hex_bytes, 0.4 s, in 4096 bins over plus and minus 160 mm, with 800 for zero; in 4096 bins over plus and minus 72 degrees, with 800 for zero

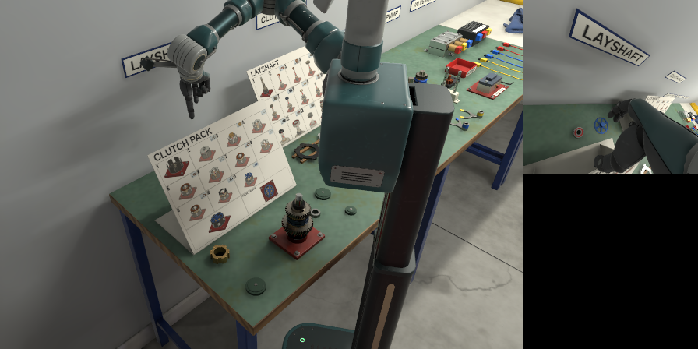R -202 619 1090, 1 100 -1, -8 1 100, 70, tips 15 4 125, 24 89 125, 6 89 125, -10 40 66, -21 39 59. Base. Camera 930, -1 62 78, 100 1 0

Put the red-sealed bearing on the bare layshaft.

7EDA48A038018089E9462800800800800800800800800800800800800800800800800800800
